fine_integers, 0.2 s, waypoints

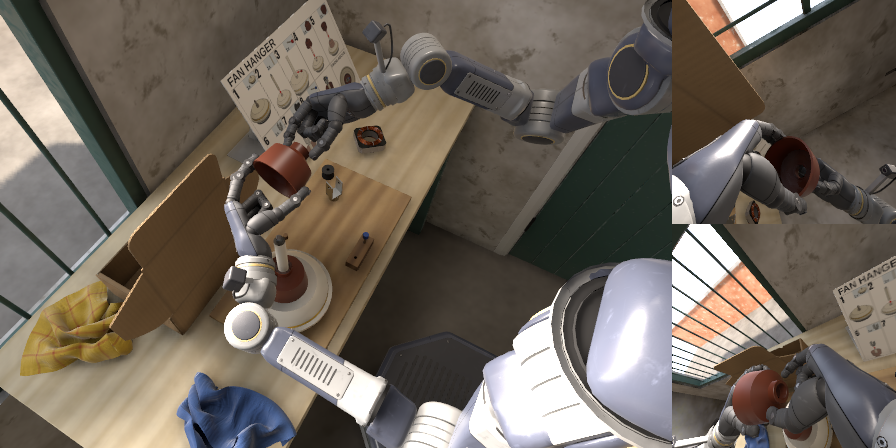R 505 -26 364, 7 92 -37, 93 -20 -32, 31, tips 15 14 125, 15 76 126, 6 44 65, -10 42 58, -22 41 52. L 510 40 349, -12 -97 22, -99 12 -2, 83, tips 14 4 125, 24 -94 126, 6 -94 125, -10 -40 60, -21 -39 54. Base. Camera 229 390 910, 24 -48 -84, -87 -48 3
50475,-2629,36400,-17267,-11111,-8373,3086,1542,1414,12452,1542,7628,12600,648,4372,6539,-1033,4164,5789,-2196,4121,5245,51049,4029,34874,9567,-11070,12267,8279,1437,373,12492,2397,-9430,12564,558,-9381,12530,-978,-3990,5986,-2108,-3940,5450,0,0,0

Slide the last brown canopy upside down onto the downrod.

50311,-5796,37215,-17279,-11108,-8386,5560,1541,-218,12453,1540,9451,12551,647,4274,7185,-1038,4032,6362,-2087,3933,5751,51046,4036,34890,9566,-11069,12271,6759,1507,-1014,12641,2289,-8732,12635,579,-8690,12520,-987,-4048,5854,-2075,-3935,5331,-3,1,1
